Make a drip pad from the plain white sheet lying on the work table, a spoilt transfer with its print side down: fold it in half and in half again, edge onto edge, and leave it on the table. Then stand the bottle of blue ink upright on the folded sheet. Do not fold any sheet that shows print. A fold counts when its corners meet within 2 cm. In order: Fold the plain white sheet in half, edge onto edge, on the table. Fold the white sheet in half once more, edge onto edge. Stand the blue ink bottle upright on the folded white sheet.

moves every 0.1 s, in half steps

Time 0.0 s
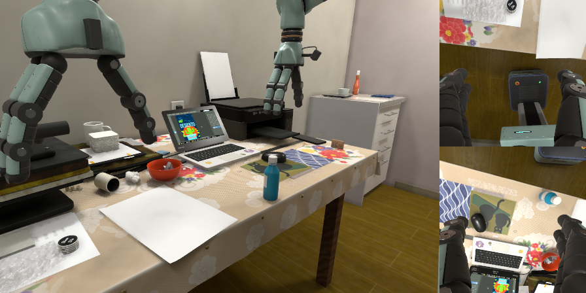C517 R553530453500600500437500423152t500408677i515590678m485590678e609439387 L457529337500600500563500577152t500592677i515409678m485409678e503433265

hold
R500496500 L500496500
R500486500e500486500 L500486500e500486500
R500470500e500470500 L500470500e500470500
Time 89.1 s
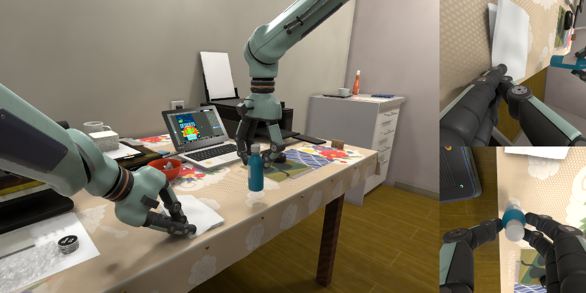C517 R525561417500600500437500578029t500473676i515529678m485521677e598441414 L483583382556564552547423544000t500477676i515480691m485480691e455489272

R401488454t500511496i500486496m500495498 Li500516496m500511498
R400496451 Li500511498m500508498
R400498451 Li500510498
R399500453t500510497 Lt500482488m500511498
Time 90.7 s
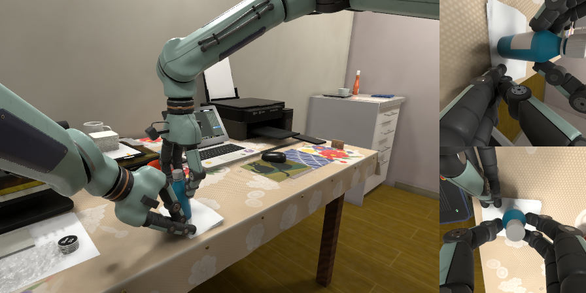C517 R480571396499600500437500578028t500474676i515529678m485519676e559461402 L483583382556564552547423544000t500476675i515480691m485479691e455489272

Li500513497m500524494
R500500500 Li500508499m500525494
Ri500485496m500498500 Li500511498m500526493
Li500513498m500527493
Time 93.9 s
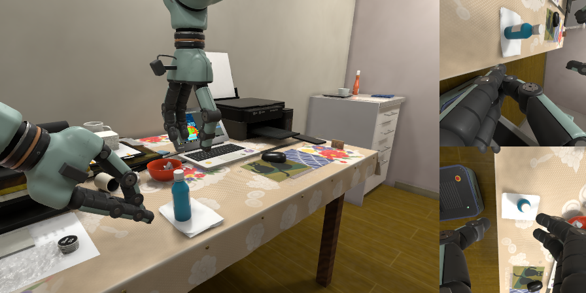C517 R486538389499600500437499578079t500448677i515550678m485550678e569437398 L467558354556564552547423544000t500480674i515479691m485479691e452467245

R502496497
hold
hold
hold
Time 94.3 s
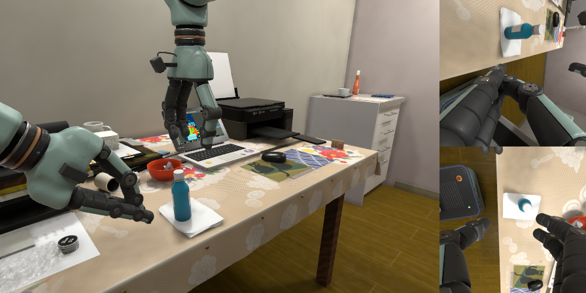C517 R486537388499600500437500578079t500448677i515550678m485550678e569437398 L467558354556564552547423544000t500480674i515479691m485479691e452467245

hold
hold
hold
hold
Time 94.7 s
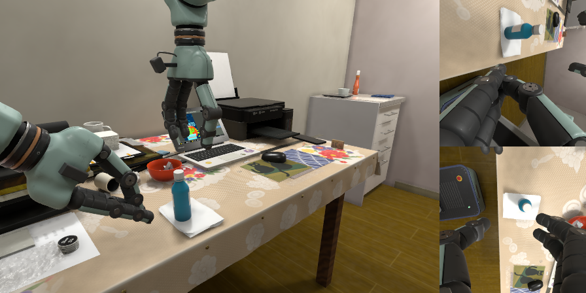C517 R486537388500600500437500578079t500448677i515550678m485550678e569437398 L467558354556564552547423544000t500480674i515479691m485479691e452467245

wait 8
Lt500479482
Lt500478481
hold
hold
hold
hold
hold
Lt500479482
Lt500478481
hold
hold
hold
hold
Lt500479481
hold
Lt500478481
done
